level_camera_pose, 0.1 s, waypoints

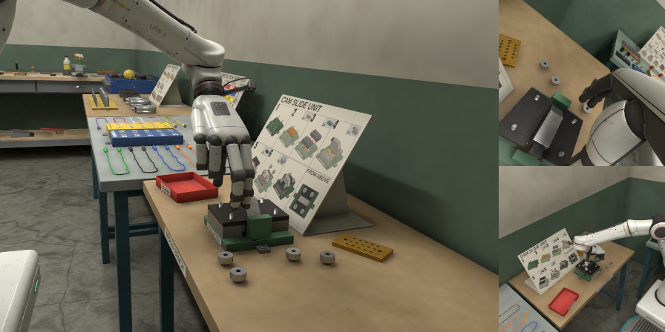R -31 280 849, 0 100 0, 37 0 -93, 120, tips 21 -5 177, 33 137 178, 9 137 178, -14 58 94, -31 55 85. Base. Camera 389, 1 26 97, 100 -4 0
R492570462500600500537500407120t500500500i500500500m500500500r500500500l500500500 B500500500

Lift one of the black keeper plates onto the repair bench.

R491575463499600500538500407120l500500498
